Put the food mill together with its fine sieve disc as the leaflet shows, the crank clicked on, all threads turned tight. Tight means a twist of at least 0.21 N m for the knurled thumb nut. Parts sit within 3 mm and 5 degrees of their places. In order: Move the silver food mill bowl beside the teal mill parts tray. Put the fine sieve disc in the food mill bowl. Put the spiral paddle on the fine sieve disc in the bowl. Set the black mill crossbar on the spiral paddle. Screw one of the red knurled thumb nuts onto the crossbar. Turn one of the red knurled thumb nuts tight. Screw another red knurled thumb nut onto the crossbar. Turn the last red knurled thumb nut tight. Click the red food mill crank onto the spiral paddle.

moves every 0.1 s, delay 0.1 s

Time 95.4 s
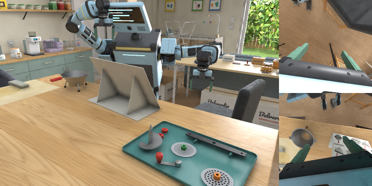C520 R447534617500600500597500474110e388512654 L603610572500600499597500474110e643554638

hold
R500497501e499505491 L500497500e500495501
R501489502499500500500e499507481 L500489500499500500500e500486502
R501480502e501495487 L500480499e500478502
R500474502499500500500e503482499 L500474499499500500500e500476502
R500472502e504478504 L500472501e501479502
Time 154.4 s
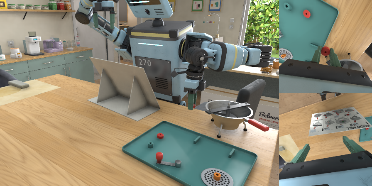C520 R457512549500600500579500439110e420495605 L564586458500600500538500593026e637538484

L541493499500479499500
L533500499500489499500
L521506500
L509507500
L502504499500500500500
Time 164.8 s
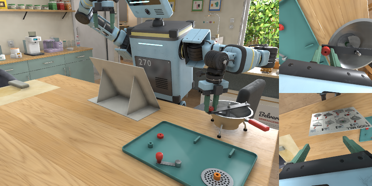C520 R457512549500600500579500439110e420495605 L580592457500600500599500515027e648541493

L501500500500554501500
L501500500500554501500
L501501500500554501500
L501501500501554500500
L501500500501554500500
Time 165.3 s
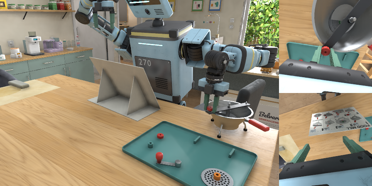C520 R457512549500600500579500439110e420495605 L580592457500600500564500423027e648541494

L501500500501554500500
L501500500500554500500
L501501500500554500500
L501501500501554500500
L501500500501554500500
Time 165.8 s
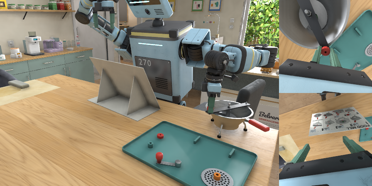C520 R457512549500600500579500439110e420495605 L580592457500600500468500405027e648541494

L501500500501554500500
L501501500501554500500
L501501500500553500500
L501501500500554500500
L501500500500554500500
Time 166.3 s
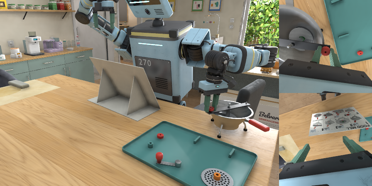C520 R457512549500600500579500439110e420495605 L580592457500600500402500478027e648541494

L501500500501554500500
L501500500501554500500
L500500500500551500500
L500500500500532500500
hold
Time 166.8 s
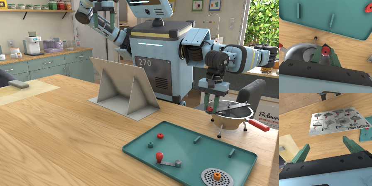C520 R457512549500600500579500439110e420495605 L580592458500600500429500570027e648541494

hold
hold
L500500500500478500510
L500500500500455500508
L500500500500446500500
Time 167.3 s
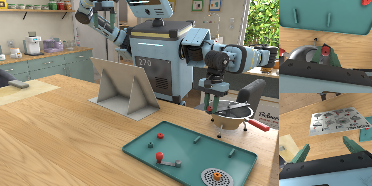C520 R457512549500600500579500439110e420495605 L580592457500600500427500568029e648541494

L500500500500446499500
L500500500500446499500
L500500500500446500500
L500500500500445500500
L500500500500446499500
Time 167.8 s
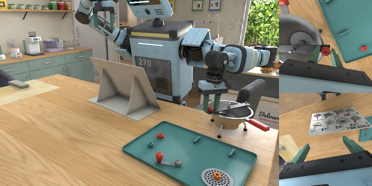C520 R457512549500600500579500439110e420495605 L580592457500600500404500473035e648541494

L500500500500447499500
L500500500500447500500
L500500500500446500500
L500500500500446499500
L500500500500446499500
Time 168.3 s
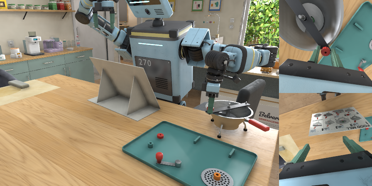C520 R457512549500600500579500439110e420495605 L580592457500600500473500404035e648541494

L500500500500446499500
L500500500500446500500
L500500500499446500500
L500500500500446499500
L500500500500447499500
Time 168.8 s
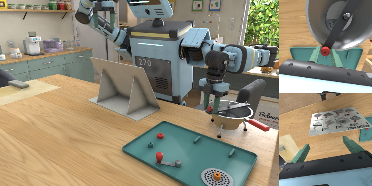C520 R457512549500600500579500439110e420495605 L580592457500600500568500427035e648540494

L500500500500446500500
L500500500500446500500
L500500500500446499500
L500500500500446499500
L500500500499446500500
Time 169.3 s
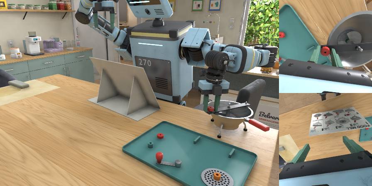C520 R457512549500600500579500439110e420495605 L580592457500600501598500519035e648541494

L500500500499446500500
L500500500500446500500
L500500500500446500500
L500500500500446499500
L500500500500454499484
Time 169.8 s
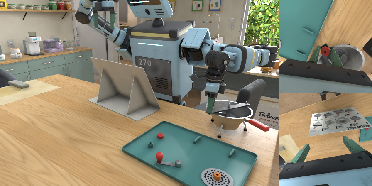C520 R457512549500600500579500439110e420495605 L580592457500600500535500594035e648540494

L500500500500491500500
L500500500500532501500
L500500500500550501500
L500500500500554500500
L500500500500555500500
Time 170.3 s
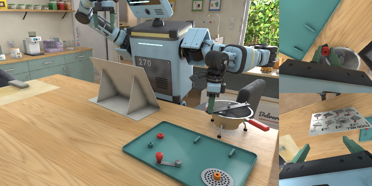C520 R457512549500600500579500439110e420495605 L580592457500600500539500592026e648540494

L500500500501554501490
L500500500501553501500
L501500500501554501500
L501500500500554500500
L501501500500555500500
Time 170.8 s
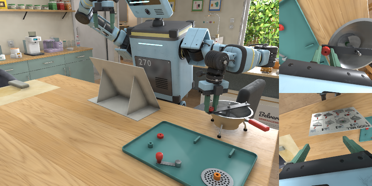C520 R457512549500600500579500439110e420495605 L580592457500600500599500514026e648541494

L501500500501554501500
L501500501501554501500
L501501500500554501500
L501501500500555501500
L501501500500554500500
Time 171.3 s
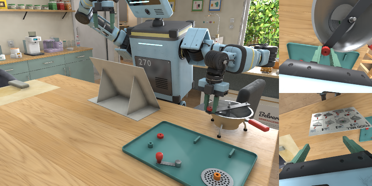C520 R457512549500600500579500439110e420495605 L580592457500600500564500423026e648540494

L501501500501554500500
L501501500501554500500
L501501500500554500500
L501501500500554500500
L501501499501554500500
